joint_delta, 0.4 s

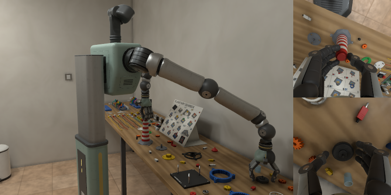R joints 63 44 -127 19 -43 39 -35, 492 -660 25, -2 0 -100, -57 82 1, 70, tips 0 -45 145, 23 43 146, 0 43 146, -23 43 146. L joints 92 38 -115 128 -70 -13 88, 370 159 187, 0 0 -100, -1 100 0, 27, tips 0 21 145, 23 -14 145, 0 -23 147, -23 -13 145. Torso joints 844. Base. Camera -621 -1239 602, 58 80 -15, 81 -58 -1

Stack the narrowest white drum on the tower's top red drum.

R499509518513497482492485t500509500i500491500m500491500r500491500 L500500499500499500501499t500501500i500500500m500500500r500500500 B500500500
